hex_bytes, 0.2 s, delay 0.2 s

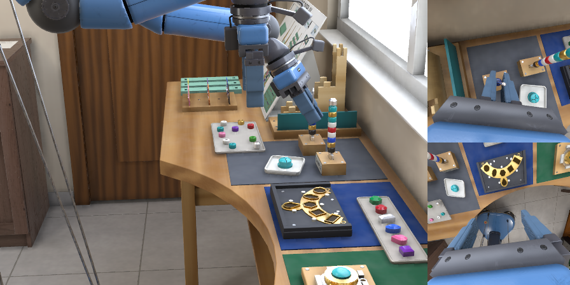R 60 326 1136, 2 100 0, 2 0 -100, 94. L 212 469 1426, 50 84 -18, -34 0 -94, 15. Base. Camera 553, -1 35 94, 100 3 0

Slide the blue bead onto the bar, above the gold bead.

800800800800800800000800800800800800800AD4800800800
